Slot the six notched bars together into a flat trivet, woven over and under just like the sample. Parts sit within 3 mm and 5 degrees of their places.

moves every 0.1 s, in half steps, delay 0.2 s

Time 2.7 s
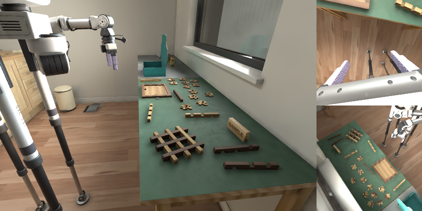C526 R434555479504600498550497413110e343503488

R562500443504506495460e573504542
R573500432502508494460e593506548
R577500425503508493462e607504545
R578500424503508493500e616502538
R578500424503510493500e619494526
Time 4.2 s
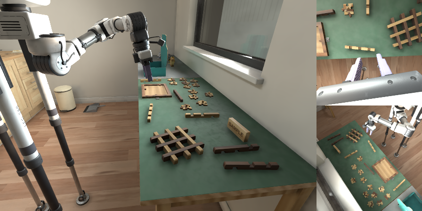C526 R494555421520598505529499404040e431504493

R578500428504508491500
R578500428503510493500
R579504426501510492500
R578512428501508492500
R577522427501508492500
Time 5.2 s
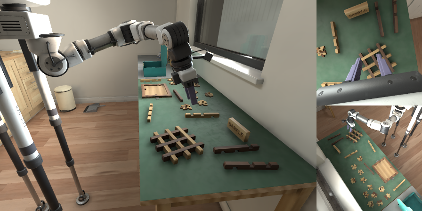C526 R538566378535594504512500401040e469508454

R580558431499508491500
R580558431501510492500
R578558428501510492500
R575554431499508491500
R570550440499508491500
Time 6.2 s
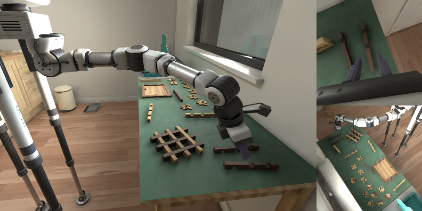C526 R570592348544590500500500400040e481530412

hold
R500500500
hold
R502502501
R508504501
R514510503
R516520502
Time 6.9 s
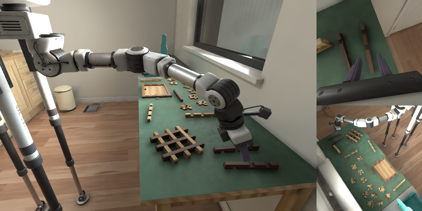C526 R570593349545590500500500400040e481530412

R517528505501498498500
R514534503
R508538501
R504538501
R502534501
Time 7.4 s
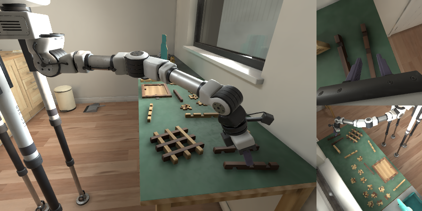C526 R574600349545589500500500400040e481536408

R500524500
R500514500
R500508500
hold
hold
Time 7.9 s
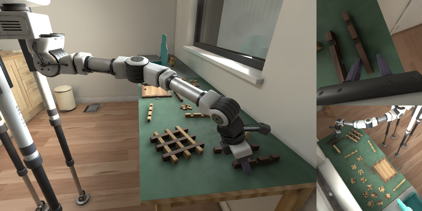C526 R574606349545589500501500400040e480539407

hold
R500494500
R500486500
R500476500
R500468500
R500466500
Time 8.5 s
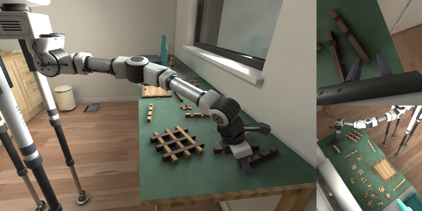C526 R574605349545589500501500400040e480537407

R500470500
R500478500
R500486500
R500494500
hold
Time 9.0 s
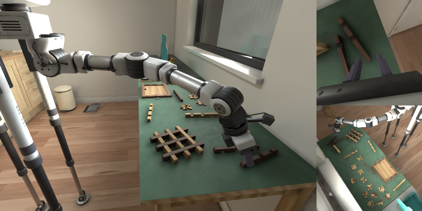C526 R574597349545589500501500400040e481534408

hold
R500496500
R500492500
R500484500
R500480500
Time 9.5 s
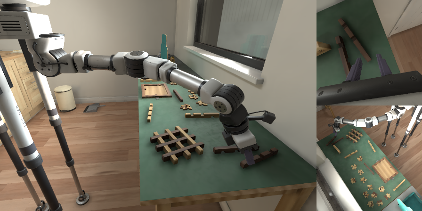C526 R574595349545589500501500400040e481533408

R500480500
R499482502
R499484502
R500490500
R501496498
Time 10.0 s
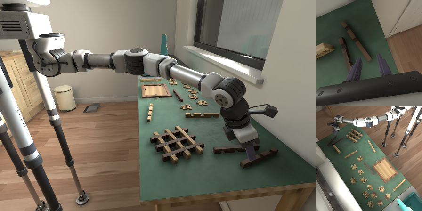C526 R574591349545589500501500400040e481530409

hold
hold
hold
B500498500
B500492500
B500484500
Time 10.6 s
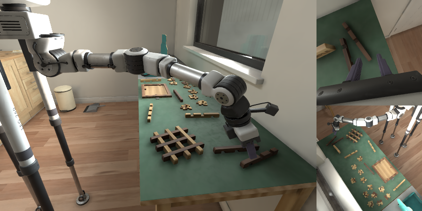C526 R574590349545589500501500400040e481530409

R501502498 B500476500
B500469500
B500465501
B500464501
B500465500
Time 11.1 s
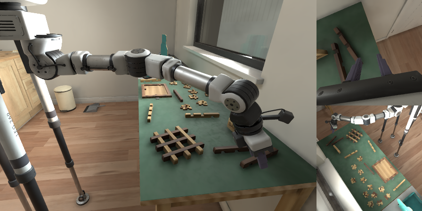C526 R579590334545589500501500400040e484530396

B500468500
B500474500
B500481500
B500490500
hold
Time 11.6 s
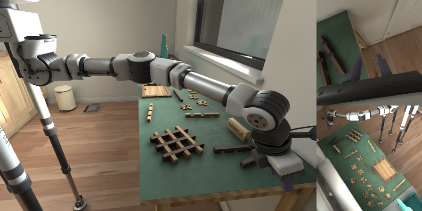C526 R583590321545589501501500400040e489530380

hold
R500500506500498500500 B500500500
R503500514500496500500
R507500537500488500500
R509500564500478500500
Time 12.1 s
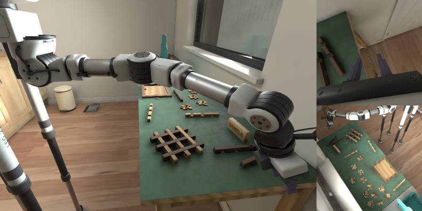C526 R583590322545589501502500400040e489530380

R512498589500472500500
R513500602500468500500
R514506605500466500500
R513514596501468498500
R511520574501476498500
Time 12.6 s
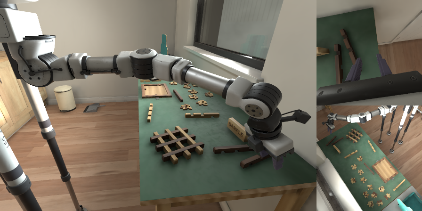C526 R586591345543589513528500404040e489529392

R507524548500484500500
R503522525
R501518509
R500510500500498500500
hold
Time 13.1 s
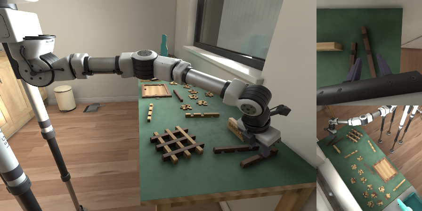C526 R588596357542589519541500409040e489532396

hold
hold
R500506500
R500516500
R500526500
R500530500499500502500
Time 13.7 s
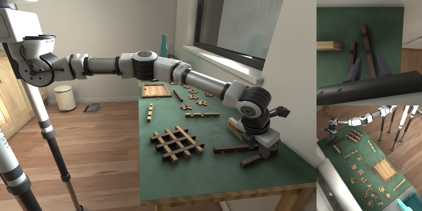C526 R588597357542589519542500409040e489533395

R500530500
R500528500
R500520500
R500512500
R500506500
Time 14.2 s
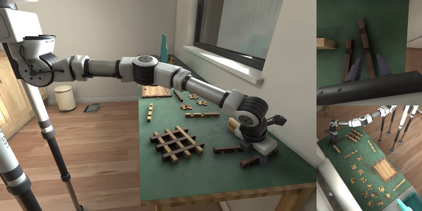C526 R588605357541589519542500409040e489537394

hold
hold
hold
R500500500500500500460
hold
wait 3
